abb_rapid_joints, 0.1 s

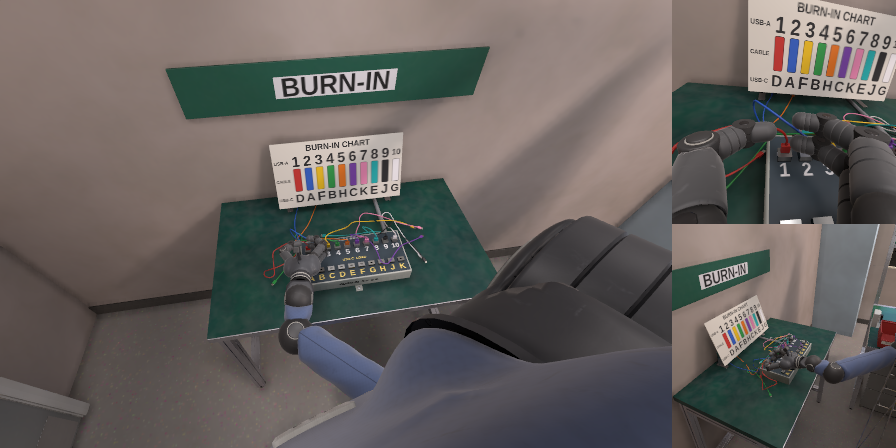R joints -10 7 -22 107 57 -23 82, 685 -315 116, 80 -52 -31, -53 -85 7, 16, tips 0 -20 159, 15 19 160, -15 18 161. Torso joints 941. Base. Head -35 50. Camera 117 -49 952, 52 -37 -77, -57 -82 0
MoveAbsJ [-10.3,7.1,-22.1,107.5,57.4,-22.7,82.5], vmax, fine, tool0;
g_MoveTo 16.3;
Set_thumb [0.0,-20.3,158.6];
Set_index [15.2,18.6,160.1];
Set_middle [-15.2,18.4,160.5];
Set_torso [941.0];
Set_base [0.0,0.0,0.0];
Set_head [-34.9,50.1];

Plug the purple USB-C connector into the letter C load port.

MoveAbsJ [-11.6,6.6,-23.0,111.5,59.3,-23.7,77.9], vmax, fine, tool0;
g_MoveTo 16.9;
Set_thumb [0.0,-20.5,158.7];
Set_index [15.2,19.2,159.8];
Set_middle [-15.2,19.1,161.3];
Set_base [0.0,-0.1,0.0];
Set_head [-34.8,50.0];
